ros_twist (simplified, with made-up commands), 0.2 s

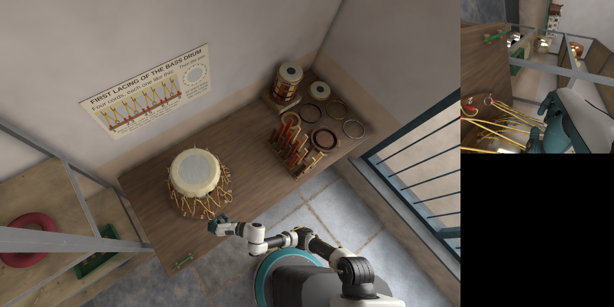R 560 -403 232, 53 -71 -47, 83 55 10, 12, tips 18 28 106, 17 66 108, 7 43 74, -10 41 66, -22 39 60. Base. Camera 521 -254 1405, -3 -38 -92, -100 0 3

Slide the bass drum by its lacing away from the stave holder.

twist: {linear: {x: 0.002, y: 0.000, z: -0.001}, angular: {x: 0.00, y: 0.00, z: 0.00}}
gripper: {position: 0.012}
thumb: {thumb_x: 0.000, thumb_y: 0.000, thumb_z: 0.000}
index: {index_x: 0.000, index_y: 0.000, index_z: 0.000}
middle: {middle_x: 0.000, middle_y: 0.000, middle_z: 0.000}
ring: {ring_x: 0.000, ring_y: 0.000, ring_z: 0.000}
little: {little_x: 0.000, little_y: 0.000, little_z: 0.000}
cmd_vel: {linear: {x: -0.091, y: -0.110}, angular: {z: 0.18}}
